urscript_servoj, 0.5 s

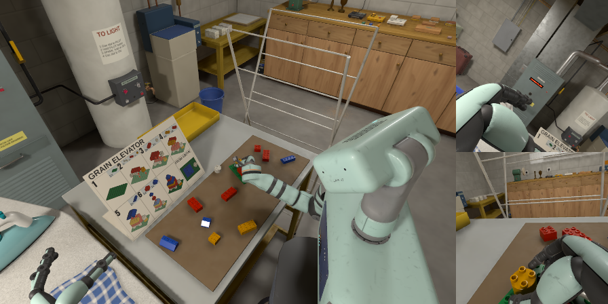R joints 1 13 15 112 -9 -95 153, 397 -518 33, 68 -38 -63, -49 -87 0, 27, tips 13 12 104, 13 67 106, 5 37 60. L joints 53 85 -16 112 111 -37 97, 507 207 496, 17 -98 -13, -98 -18 3, 81, tips 13 10 103, 18 -89 104, 3 -89 105. Torso joints 263. Base. Camera 228 335 893, 19 -71 -68, -97 -24 -1
servoj([0.0118, 0.2225, 0.2563, 1.9581, -0.1619, -1.6630, 2.6716]) # right
rq_move(169) # right
set_thumb([0.013, 0.012, 0.104]) # right
set_index([0.013, 0.067, 0.106]) # right
set_middle([0.005, 0.037, 0.060]) # right
servoj([0.9165, 1.4880, -0.2805, 1.9621, 1.9459, -0.6404, 1.6877]) # left
rq_move(0) # left
set_thumb([0.013, 0.010, 0.103]) # left
set_index([0.018, -0.089, 0.104]) # left
set_middle([0.003, -0.089, 0.105]) # left
set_torso([0.263])
set_base([0.000, 0.000, 0.0000])

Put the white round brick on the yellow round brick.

servoj([0.0772, 0.1775, 0.2260, 2.0367, -0.1817, -1.7829, 2.6576]) # right
rq_move(163) # right
set_thumb([0.013, 0.010, 0.104]) # right
set_index([0.013, 0.068, 0.106]) # right
set_middle([0.005, 0.037, 0.062]) # right
servoj([0.9146, 1.4859, -0.2812, 1.9609, 1.9456, -0.6397, 1.6852]) # left
set_base([0.000, 0.000, -0.0001])
